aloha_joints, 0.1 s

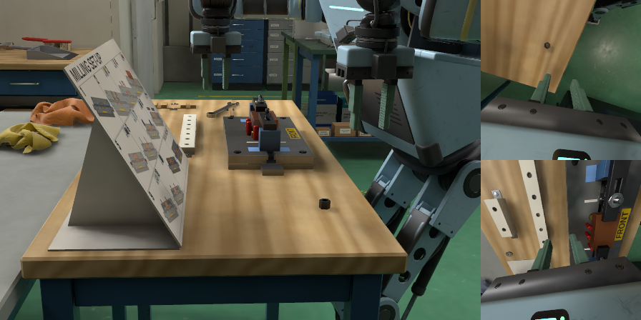R joints 112 28 -83 109 -89 97 -4, 440 -83 147, 0 0 -100, -100 8 0, 35. L joints 122 95 -88 137 97 -98 -53, 301 406 163, 0 0 -100, -100 8 0, 39. Torso joints 431. Base. Camera 757 1215 375, -27 -92 -30, -96 28 2
[2.133, 1.665, -1.531, 2.388, 1.697, -1.707, -0.922, 0.36, 1.955, 0.483, -1.441, 1.905, -1.561, 1.687, -0.072, 0.32, 0.431, 0.000, 0.000, 0.000]

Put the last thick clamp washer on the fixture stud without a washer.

[2.133, 1.664, -1.532, 2.387, 1.697, -1.707, -0.921, 0.36, 1.926, 0.527, -1.424, 1.903, -1.608, 1.620, -0.055, 0.34, 0.431, 0.000, 0.000, 0.000]
